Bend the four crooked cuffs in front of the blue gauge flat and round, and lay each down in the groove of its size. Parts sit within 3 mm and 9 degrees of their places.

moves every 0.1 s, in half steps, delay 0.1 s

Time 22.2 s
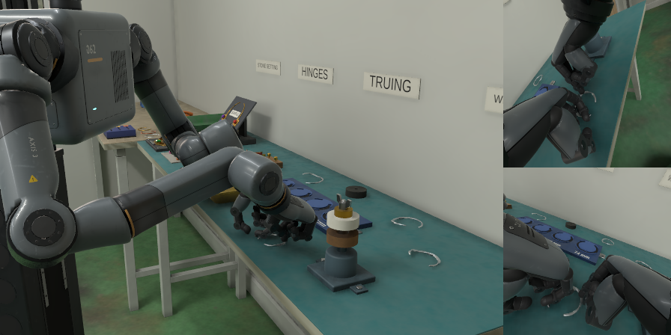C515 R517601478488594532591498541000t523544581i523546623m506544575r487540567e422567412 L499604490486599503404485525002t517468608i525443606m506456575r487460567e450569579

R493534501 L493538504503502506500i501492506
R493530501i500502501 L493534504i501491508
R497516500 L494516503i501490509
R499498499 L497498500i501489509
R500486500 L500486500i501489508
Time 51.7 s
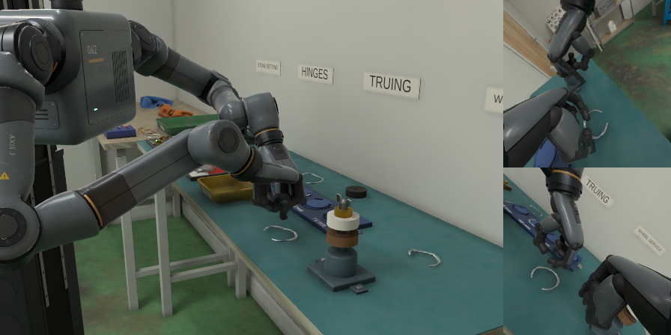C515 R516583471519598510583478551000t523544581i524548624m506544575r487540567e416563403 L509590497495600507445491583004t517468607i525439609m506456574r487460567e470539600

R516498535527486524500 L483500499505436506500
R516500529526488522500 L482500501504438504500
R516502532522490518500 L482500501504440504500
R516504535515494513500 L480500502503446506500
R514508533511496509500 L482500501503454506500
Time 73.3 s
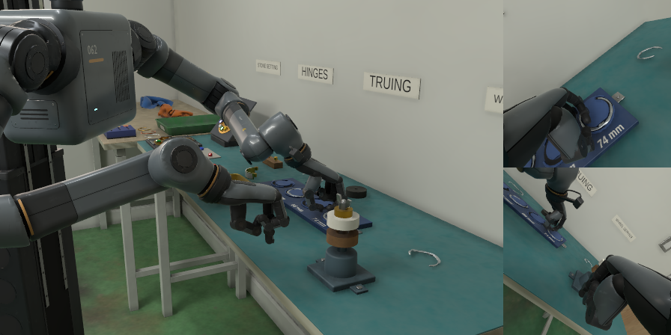C515 R506585444532595499589471535000t523544581i524548624m506544575r487540567e389560399 L541597511502600490404499472002t517468607i525442609m506456570r487459563e477541591

L500472500m500500504
L500482500r500500502
hold
L500498500t500501500r500500501
hold
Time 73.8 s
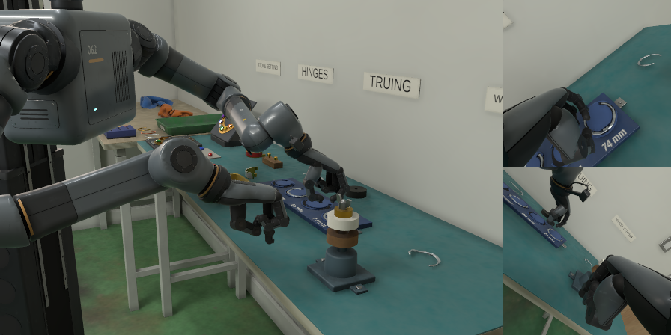C515 R506585444532595499589471535000t523544581i524548624m506544575r487540567e389560399 L541593511502600491404499472005t517468607i525439609m506456574r487460566e478538591

hold
L509484489499506496500t500502500i500498500
L518468478499510487500
L525470468497516473500
L531484460496522460500
L543496449499530457500
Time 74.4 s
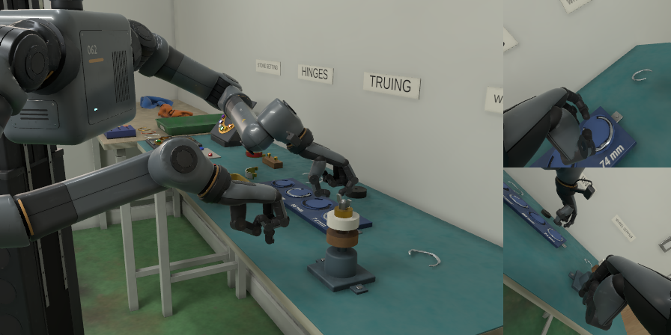C515 R506585444532595499589471535000t523544581i524548624m506544575r487540567e389560399 L547587504519597488403517483007t517470607i525437609m506456574r487460566e479539590

L553500437503538462500e514504474
L565506426508544473500e530490459
L573512419513548485500e539484445
L577516418516548494500e542480431
L574520421518548499500e541472421
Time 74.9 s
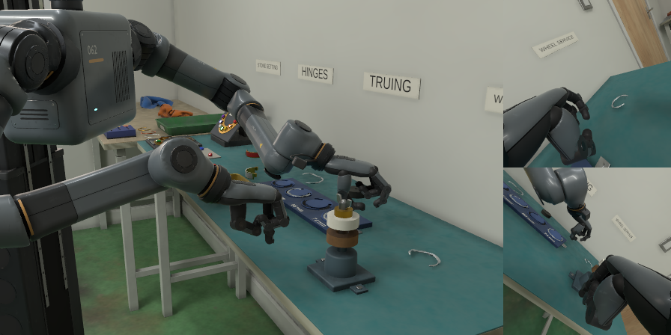C515 R506585444532595499589471535000t523544581i524548624m506544575r487540567e389560399 L566590484533593485410536525007t517470607i525437609m506456574r487460566e487536577

L562518434519540512500e544454415
L549516450519530526500e543438411
L540512461519524532500e533440406
L534510469517520530500e518458399
L525516474515516525500e498488398
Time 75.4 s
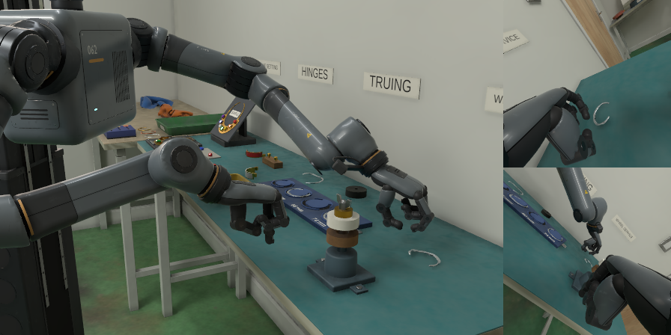C515 R506585444532595499589471534000t523544581i524548624m506544575r487540567e389560399 L578595471508600495417509555007t517470607i525437609m506456574r487460566e496523551

L516524479511512517500e484506403
L506520489505508509500
L503506497
hold
hold
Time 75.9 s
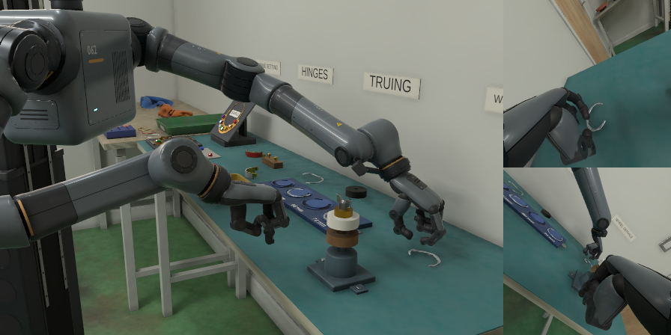C515 R506585444532595499589471535000t523544581i524548624m506544575r487540567e389560399 L580599468500600500420500560007t517470607i525437609m506456574r487460566e494524537

L500512500500502500500
L497522500
L497528500
L500528503
L500524500500502500500
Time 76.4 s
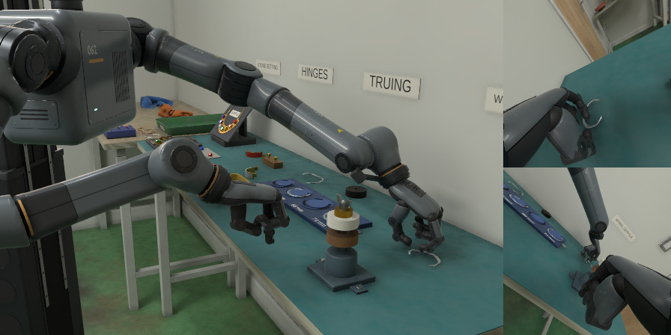C515 R506585444532595499589471535000t523544581i524548624m506544575r487540567e389560399 L580604468500600500421500561007t517470607i525437609m506456574r487460566e492527533

L500518500
L499510499
Lt501500501
hold
Lt501496501i500504501
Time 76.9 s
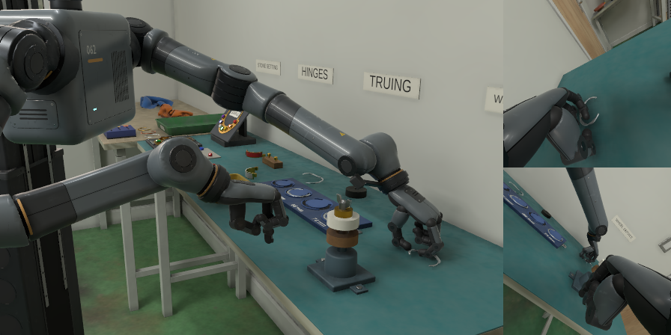C515 R506585444532595499589470535000t523544581i524548624m506544575r487540567e389560399 L580606468500600500422500562007t517470607i525438608m506456574r487460566e490528528

hold
Li499505501
Lt500497500i500505500
Li500505500
Lt500498500i500505500
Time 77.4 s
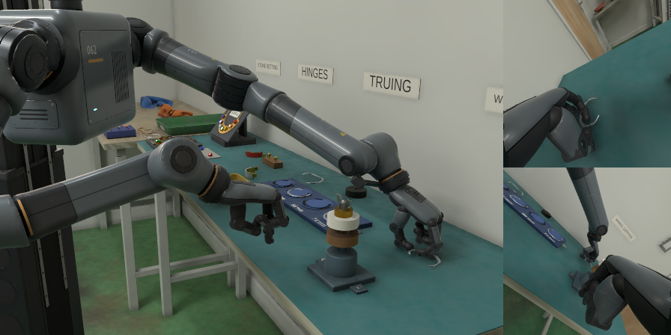C515 R506585444532595499589470535000t523544581i524548624m506544575r487540567e389560399 L580606468500600499422500562001t517466607i525443609m506456574r487460566e490528528

Lt500497500i499505500
Li499505500
Lt500497501i499505500
L498510504t500500501
Lt501498499i500502498
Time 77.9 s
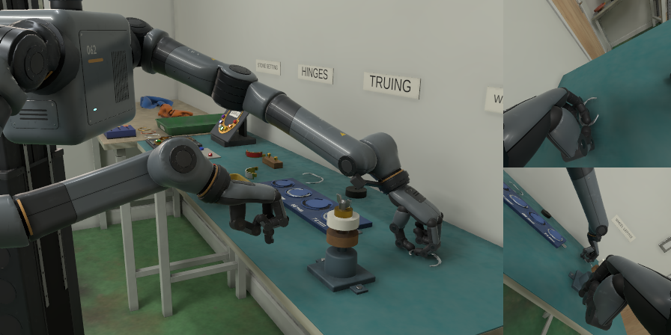C515 R506585444532595499589470535000t523544581i524548624m506544575r487540567e389560399 L580605468500600499422500562000t517464607i524448609m506456574r487460566e490528528

Lt501495497i500505496m500500497r500500497
L498510504t501492496i499507495
Lt501494498i500505497m500500497r500500497
L499508501t501498500i500503499m500500497r500500497
Lt501499501i500501500m500500497r500500497
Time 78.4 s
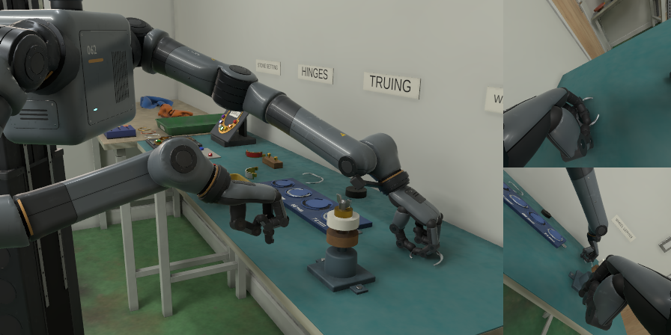C515 R506585444532595499589470535000t523544581i524548624m506544575r487540567e389560399 L580606468500600500422500562000t517462605i524449607m506456571r487460563e490528528

Lr500499498
hold
hold
L499500501
L499490501
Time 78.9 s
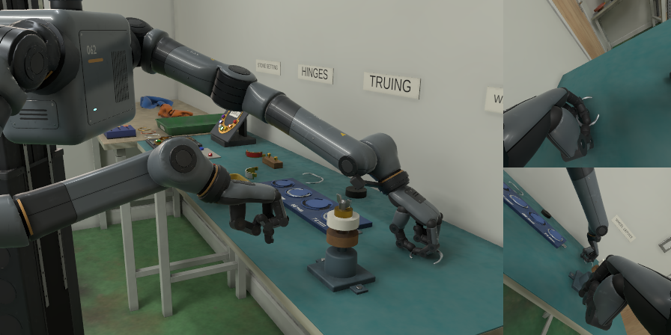C515 R506585444532595499589470535000t523544581i524548624m506544575r487540567e389560399 L580606468500600500422500562000t517462606i524448608m506456569r487459561e490528529

L499480501t501498500i500503499m500500501r500500501
L500470503
L499468501
L500472500
L500484500
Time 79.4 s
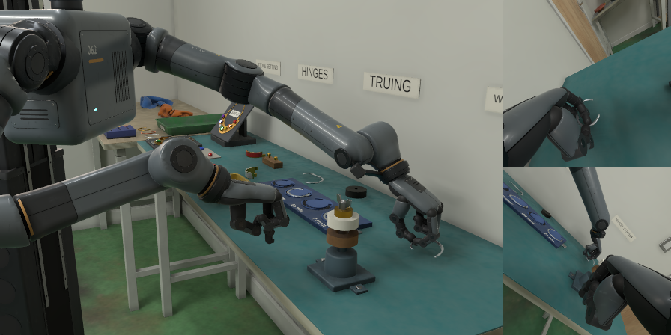C515 R506585444532595499589470535000t523544581i524548624m506544575r487540567e389560399 L580599468500600500421500562000t517462607i524449609m506456569r487459562e494525538

hold
hold
hold
R506488489 L498474513
R515476478 L493450528497500497500e521470576
R518470475 L482446536492502488500e517470610
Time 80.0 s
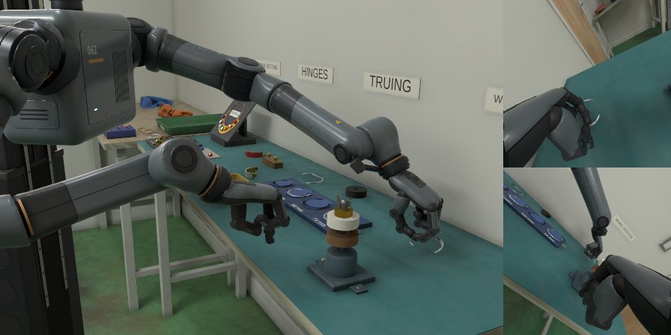C515 R507583442532595499589470534000t523544581i524548624m506544575r487540567e391558397 L579595470500600500421500562000t517462607i524449609m506456569r487459562e497521546

R516470477497500500500 L466456537485502478500e501488627
R516468477 L453462538481504474500
R522462468497500500500 L425470531481508474500
R527454459496500498500 L397482527485508475500
R529448454496500498500 L383498515492508486500
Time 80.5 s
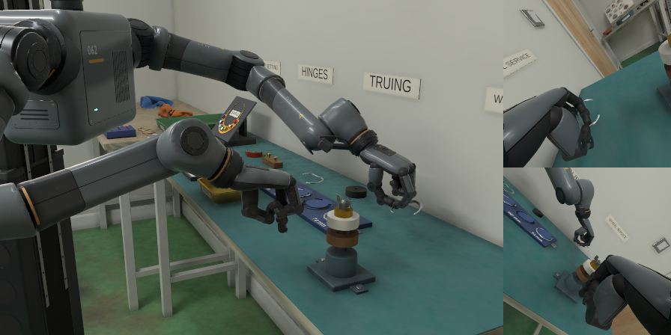C515 R513574434532595497589471535000t523544581i524548624m506544575r487540567e397552390 L566584479521597486427525563000t517462607i524449609m506456569r487459562e490526580

R529448454496500498500 L382512502499510496500
R529454457496500498500 L384524487503510500500e473522530
R526460463 L388530479504508504500e483522511
R522464468497502500500 L398530472504506507500e489524500
R518468472 L408530468504506510500
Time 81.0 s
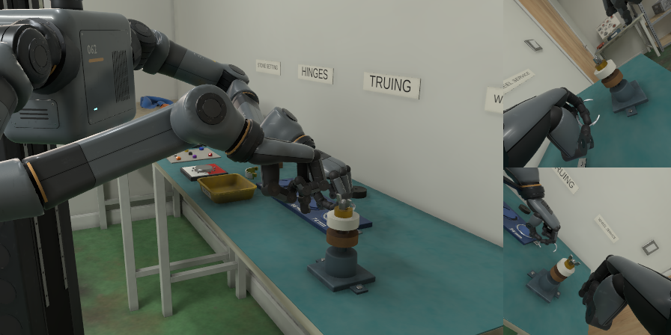C515 R521561422533594494589471536000t523544581i524548624m506544575r487540567e403544384 L535588477523596484432528568000t517462607i524449609m506456569r487459562e483534588

R516472477 L426522467501504507500
R515478481499500499500 L443518471
R508488488 L471510483500502503500
L492502494
hold
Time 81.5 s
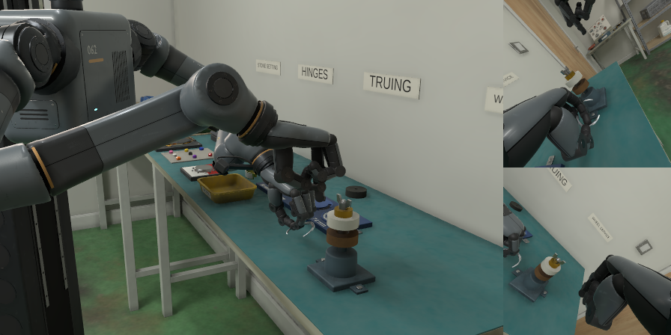C515 R524555417533594492589471536000t523544581i524548624m506544575r487540567e406541382 L519592471518597484433524570000t517462607i524449609m506456569r487459562e482539585

hold
L500500500
hold
B500500504
B500500515
B500500532
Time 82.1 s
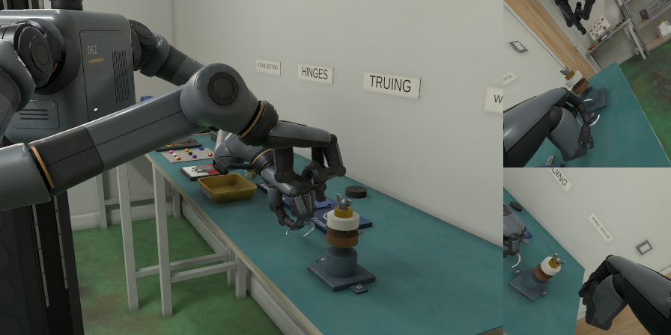C515 R525555419534594493588471537000t523544581i524548624m506544575r487540567e407542382 L520592472518597484432524569000t517462607i524449609m506456569r487459562e481539586

R501498504 L501500504 B500500549
R503498506 B500500560
R503498506 B500500566
R500500503 B500500568
L499498501 B500500567
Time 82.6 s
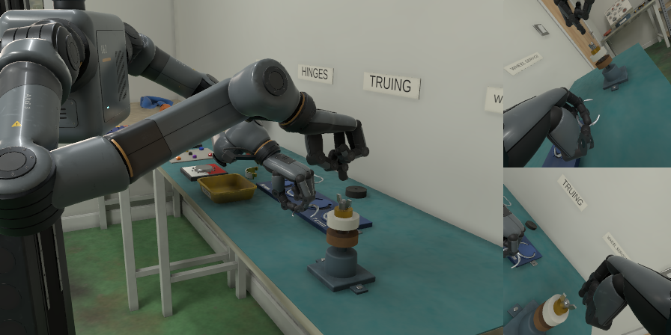C515 R541555451534594501578471556000t523544581i524548624m506544575r487540567e435542388 L524592501521597488418524552000t517462607i524449609m506456569r487459562e460539603

B500500562
Li500504498 B500500553
L499500499 B500500540
R500500497 L500500497 B500500524
hold
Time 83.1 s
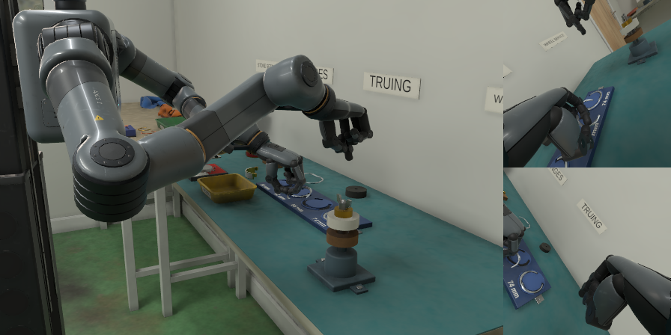C515 R548555478534594506567471569000t523544581i524548624m506544575r487540567e455542398 L522592525523597492410524537000t517463607i524449609m506456569r487459562e441539613

R499500493 L500500494
hold
hold
hold
hold
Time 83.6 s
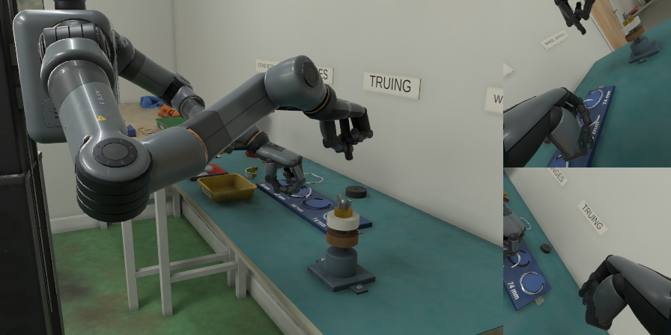C515 R548555477534594507567471569000t523544581i524548624m506544575r487540567e454542397 L522592524523597492410524537000t517463607i524449609m506456569r487459562e441539613

hold
L499496499
L488480492500500503500
L471468486501502507500
L446482474505506514500
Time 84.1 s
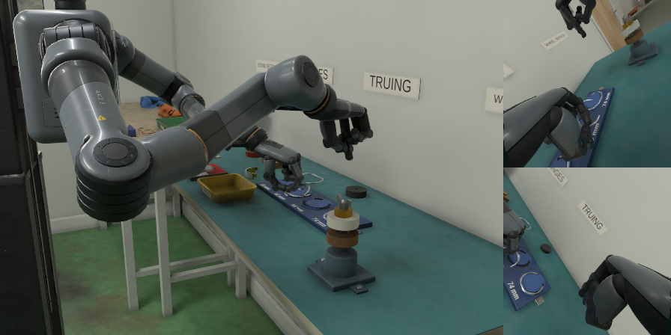C515 R548555477534594507567471569000t523544581i524548624m506544575r487540567e454542397 L519589522521598493410522538000t517463607i524449609m506456569r487459562e442537614

L425508460508508520500
L422534457509508522500e516506482
L432552462508506520500e514514479
L450556473506506516500
L465556483505504512500
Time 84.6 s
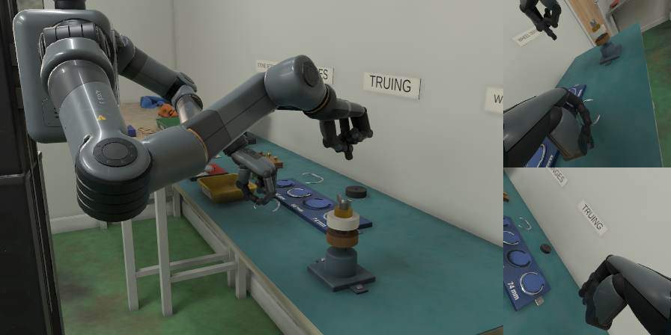C515 R548555477534594507567471569000t523544581i524548624m506544575r487540567e454542397 L500598513503600499411503545000t517463607i524449609m506456569r487459562e445540610

L482546492
L492534497500500503500i500503498
L497518500t500499500i500501499
L499506499t500501500i500499500
Lt500501500i500498500
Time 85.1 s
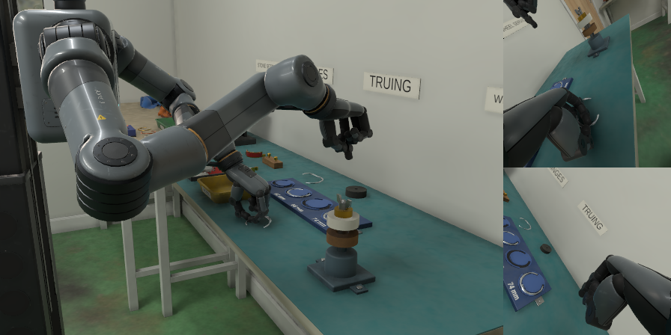C515 R548555477534594507567471569000t523544581i524548624m506544575r487540567e454541397 L497605512500600500411500545000t517463607i524449608m506456569r487459562e444543608

L499504499t500502500i500497500
R500500497 Lt500503501i500496501
Lt500507501i501491501m500500501r500500501
Lt500511501i501487501m500500503r500501503
Lt501512502i501487502m500500504r500501504
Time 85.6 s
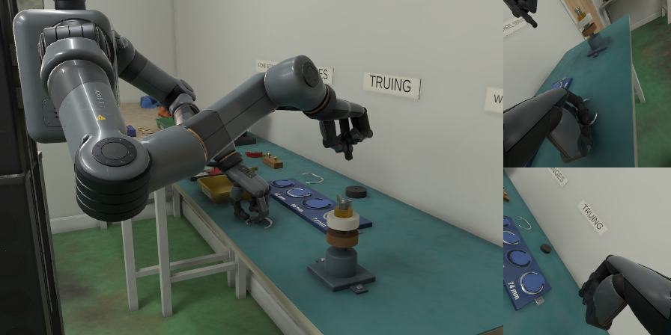C515 R548555477534594507567471569000t523544581i524548624m506544575r487540567e454541397 L497605512500600500411500545003t517468606i525441608m506456571r487459563e444543607

Lt501510502i501490502
R501500501 Lt500503501i500496501m500500503r500500502
Lt500499500i500501500m500500501
L499502501t500495499i499506498m500500498r500500498
L499494501t500491498i499510497m500500497r500500497
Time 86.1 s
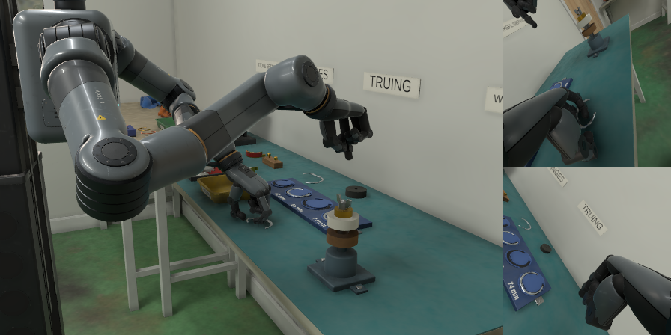C515 R548555477534594507567471569000t523544581i524548624m506544575r487540567e454541397 L497605512500600500411500545010t518473607i525436608m506456574r487460566e444543608

L500480500t501492498m500500497
L501462499t501494498i500506498m500500497r500500497
L500450500t499503502i500494503m500500503r500500503e514474509
L500444500
L500448500m500500504
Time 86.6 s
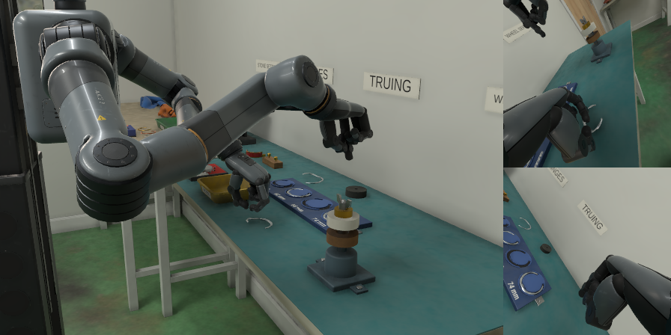C515 R548555477534594507567471569000t523544581i524548624m506544575r487540567e454542397 L497595512500600500411500545004t517468607i525439608m506456573r487460565e446538609

L500468500t500502501
hold
hold
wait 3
L500500497
hold
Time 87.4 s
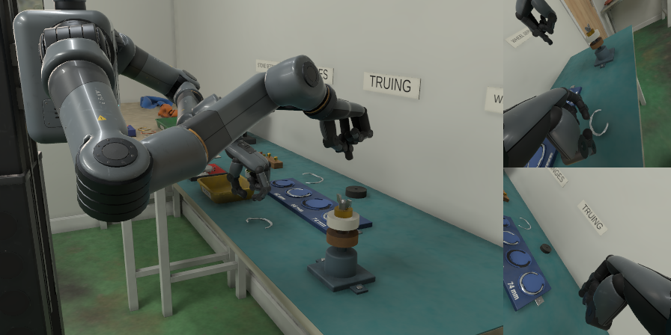C515 R548555477534594507567471569000t523544581i524548624m506544575r487540567e454542397 L497591512500600500411500545007t517470608i525437609m506456575r487460566e447537610

hold
hold
R484512515502498511500 L496498498501492501500t500498500i500501500
R465526530505494520500 L492498494501482504500t501495499i500504499m500500499r500500499
R446536542501492513500 L490496493501476504500t500498500i500501500m500501500r500500501
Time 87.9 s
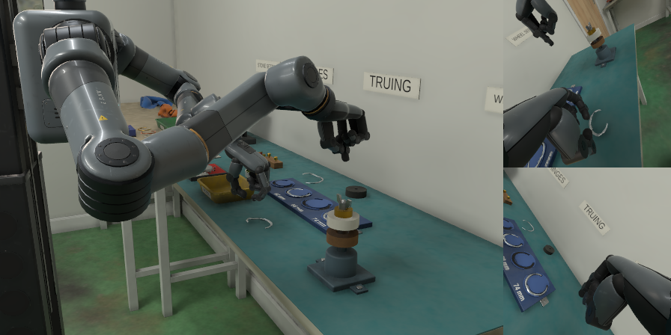C515 R543559481525596509567476570000t523544581i524548624m506544575r487540567e455542397 L496591511498600501407498537003t518467607i525440608m506456574r487460566e448538608

R433542551498490504500 L492496494501474504500t500496498i500503498m500500498r500500499
R439538549501490516500 L490496493503470506500t499501501i500499501m500500501r500500501
R452532539504490534500 L490498493503466506500m500500501
R471524527507492548500 L492498494501464507500i500499501e511516468
R485516519508494555500 L493498495500464508500
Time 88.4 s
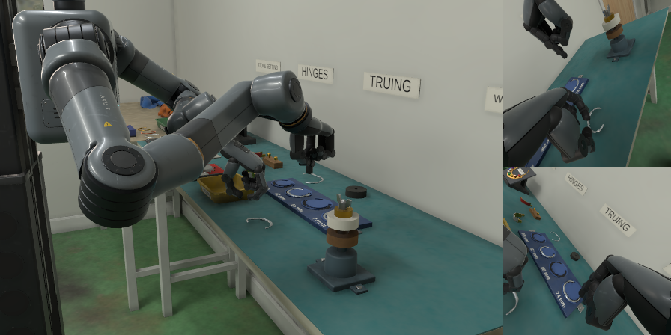C515 R529568492502599512566489575000t523544581i524548624m506544575r487540567e457544400 L494590509493600500401493510003t517467608i525439609m506456575r487460567e450544600

R490512515509494560500 L493498495501466507500t500501500
R482516519508494555500 L492498494501466507500
R463528534507494537500 L492498494498468507500
R443540547504498519500 L490498495500472506500
R437546547 L490498495500476506500
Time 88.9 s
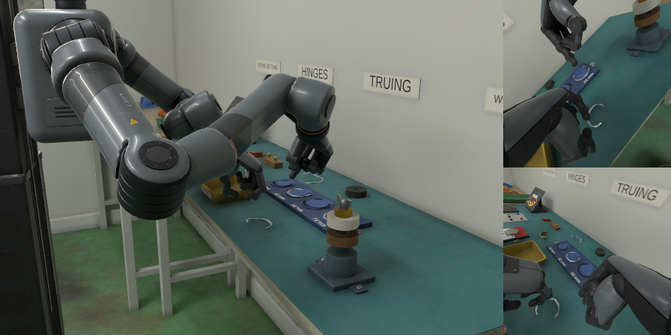C515 R520575500462591518562511577000t523544581i524548624m506544575r487540567e464546406 L492589508486599497403486479004t517468608i525439609m506456575r487460567e451549592

R446544539 L490498495498480504500
R464544528 L493498495500482503500
R480538516 L493498495500486503500
R491522508 L496498498500492503500
R497508503
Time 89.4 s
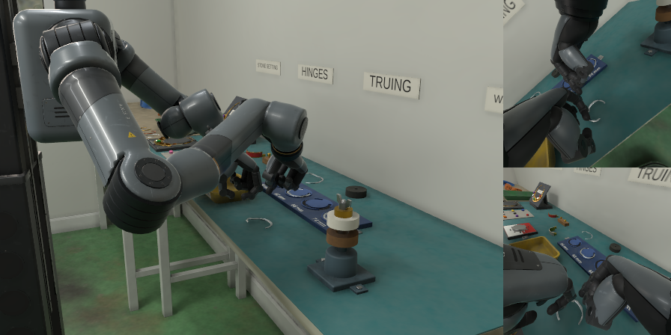C515 R511585507462591518562511577000t523544581i524548624m506544575r487540567e460551408 L489588506484598494408483465004t517468608i525439609m506456575r487460567e450553588

L500500500
hold
R500502500500498500500 L500502500
R501518501500494500500 L501516499500494500500e501500499
R504534504500492500500 L501534499500488500500
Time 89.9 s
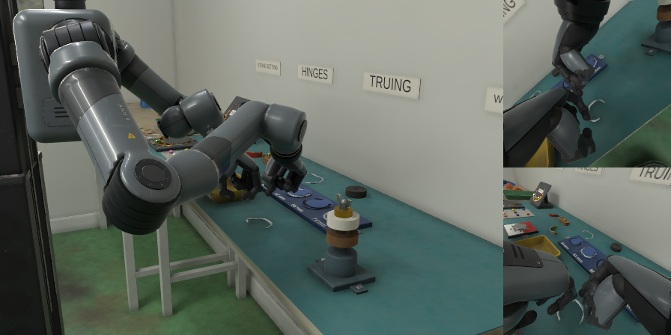C515 R511587507462591517561511579000t523544581i524548624m506544575r487540567e460551408 L490590506484598493409482463004t517468608i525439609m506456575r487460567e450553587

R505546506500486500500 L503544497500484500500
R503552506500482500500 L503548497500482500500
R501546504500488500500 L503542497500486500500
R501536504500494500500 L501534499
R500528503 L499528501500498497500
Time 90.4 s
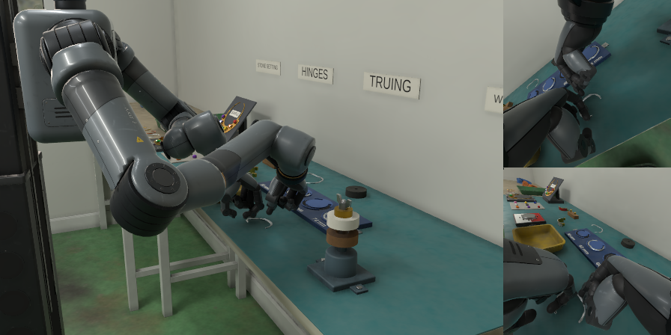C515 R511599508460591512552511585000t523544581i524548624m506544575r487540567e462554412 L490601506484598492414482452004t517468608i525439609m506456575r487460567e448557584

R497522500 L497522500
R497518500 L497518500500500500500
R496520498 L497520500i500498502
R494520497499498501500 Li500497503
R495514494i500498499
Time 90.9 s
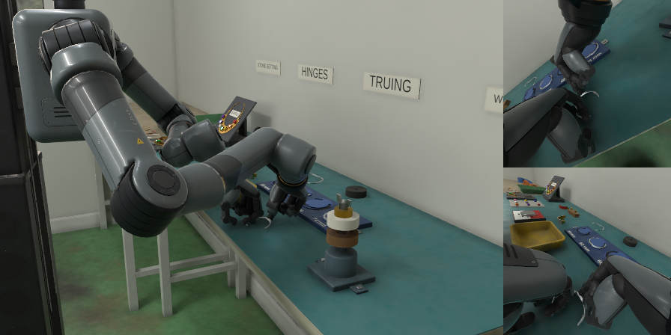C515 R512602509460591513551510585000t523544581i524548624m506544575r487540567e462554413 L491604506487599491414484452002t517468608i525443606m506456575r487460567e447557584

R493514493499500501500 L496512498i500495505
Li500494506
R493514493i500499500 L496516498i500493506
R492524494 L496528498e500502500
R490534495 L496542498i500492506e499504499
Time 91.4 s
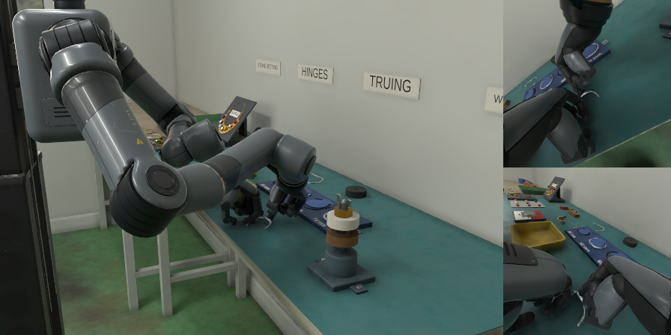C515 R512602509461591514552509585000t523544581i523547624m506544575r487540567e461555413 L491604506488599491414485451002t517468608i525443606m506456575r487460567e447557584

R489536494i500499499 L494542497i501490508
R489532491 L492536497i501488510
R493516493 L494516497i501487511
R497498494 L497496497i501486512
R499484496i500501501 L501486499i501486511
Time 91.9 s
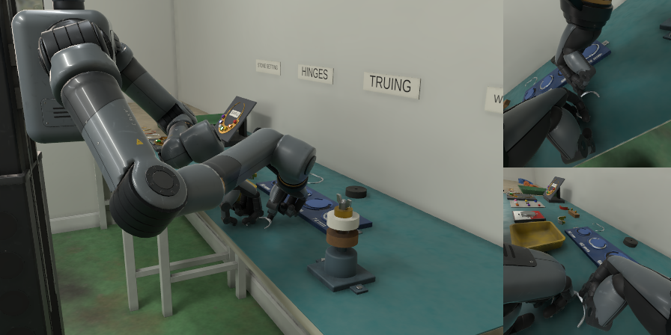C515 R512602509460591513551510585000t523543581i524548624m506544575r487540567e462555413 L490603505487599491414484452003t517468608i525441609m506456575r487460567e448557584

R500472497 L503480500501502504500t500502499i501485507
R507460493499500496500i500499499 L504486507501510501500t500502500i501488503
R516450485499500487500 L508494509501522499500
R531440471498502474500i500499500 L510498510502530496500i499506495e512472530
R543434458497504465500i500501501 L511498509502534493500i499510494
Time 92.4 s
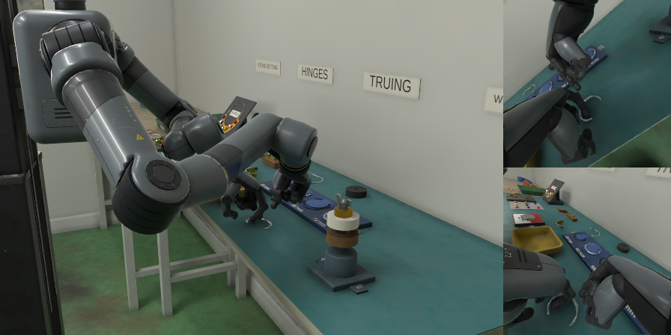C515 R516590505469594512553506585000t523544581i523547623m506544575r487540567e462550409 L492601507487599495408485465012t517470608i526428614m506456575r487460567e449554588

R552432450496504460500 L511498509503540492500i499509495
R554432447496504457500 L508498509503542492500
R557434447497504459500 L508498509500544492500i500502499
R557436447496504460500 L508500509499544493500
R556438448496504463500 L510500510499540493500e497468538
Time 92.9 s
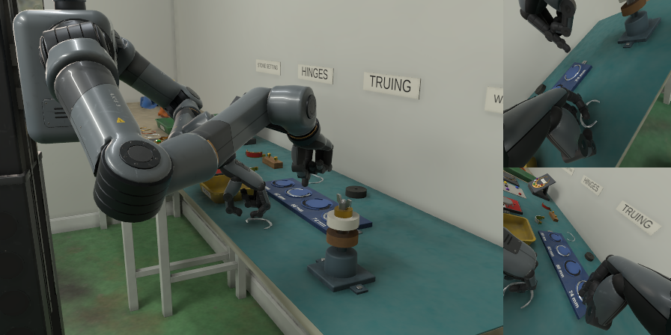C515 R533571491508599509555488583000t523544581i524548624m506544575r487540567e458542399 L495600510493600500400493504007t517470608i525437609m506456575r487460567e450546599

R554440450497504467500 L510500510499536493500e497468535
R550448454497502473500 L508498509499532493500
R543454461499502479500 L508498509497530494500
R532464470499502484500e496494496 L508500509499524496500
R523472478499500490500 L507500507500518497500
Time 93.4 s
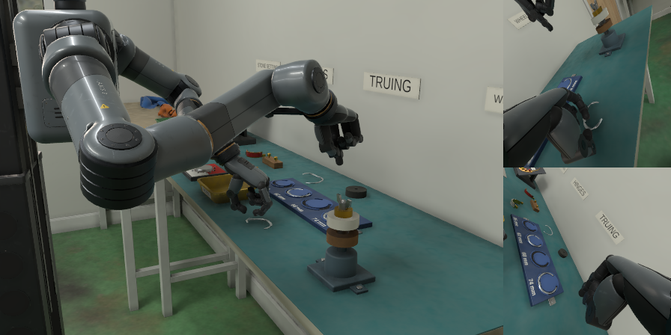C515 R546557479532595507552477582000t523544581i524548624m506544575r487540567e456537395 L498600512499600501406499533007t517470608i525437609m506456575r487460567e448539607

R513484488499500496500 L504500504499510499500
hold
hold
L499500501500500500500
R497504503501500501500 L499500501500498500500t501499500i500502500
R484514515502500509500 L493494495500486503500t501499499i500502499m500500499r500500499
